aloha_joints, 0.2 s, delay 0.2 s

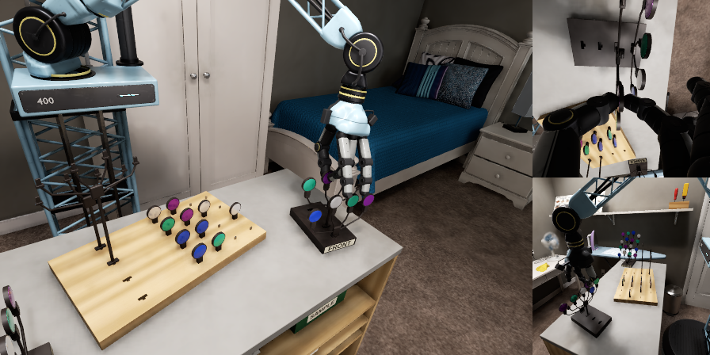R joints -54 52 -20 75 8 58 43, 676 506 212, 6 -15 -99, 99 -11 8, 3, tips 0 -15 175, 30 95 176, 0 11 177, -30 103 173. Torso joints 653. Base. Camera 1136 -12 573, -70 50 -51, 53 84 9
[-0.942, 0.906, -0.345, 1.313, 0.131, 1.011, 0.758, 0.02, 0.000, -0.015, 0.175, 0.030, 0.095, 0.176, 0.000, 0.011, 0.177, -0.030, 0.103, 0.173, 0.653, 0.000, 0.000, 0.000]

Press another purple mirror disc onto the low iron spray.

[-0.946, 0.862, -0.350, 1.314, 0.120, 1.054, 0.757, 0.11, 0.000, -0.023, 0.175, 0.030, 0.107, 0.170, 0.000, 0.020, 0.177, -0.030, 0.109, 0.170, 0.653, 0.000, 0.000, 0.000]
